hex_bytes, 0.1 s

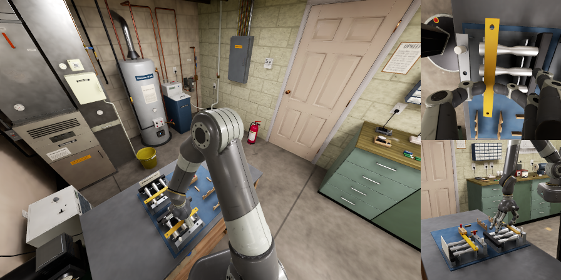R -146 819 349, 0 100 1, -69 -1 72, 13, tips 0 -22 160, 30 95 176, 0 14 160, -30 101 174. Base. Camera 924, 0 61 79, 100 0 0

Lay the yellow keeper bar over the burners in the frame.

800800800800800800FFF800800800800800800800800800800800800800800800
